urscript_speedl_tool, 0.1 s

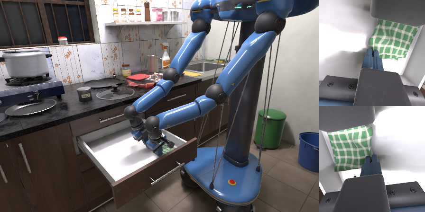R -80 597 896, 36 93 3, -73 30 -61, 2. L -21 597 825, 9 94 34, 73 -30 62, 3. Base. Camera 1182, -1 37 93, 100 4 0

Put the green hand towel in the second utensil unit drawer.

speedl(in_tool([0.000, 0.000, 0.000, 0.00, 0.00, 0.00]), a=5) # right
rq_move(248) # right
speedl(in_tool([0.000, 0.000, 0.000, 0.00, 0.00, 0.00]), a=5) # left
rq_move(244) # left
set_base([0.000, 0.000, 0.00])
